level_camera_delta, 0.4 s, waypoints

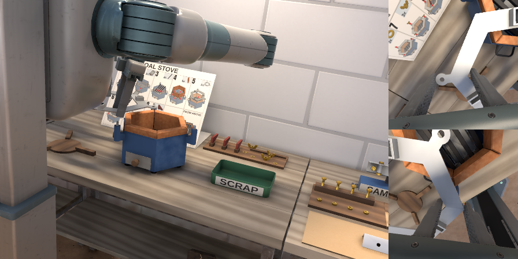R -194 394 1158, -23 97 -8, 38 1 -93, 45. L -280 394 1365, -1 100 -1, 38 0 -93, 72. Base. Camera 589, 4 35 94, 99 -11 0

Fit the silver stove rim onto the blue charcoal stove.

R600500480500521500490 L640500500501522499490 B500500500
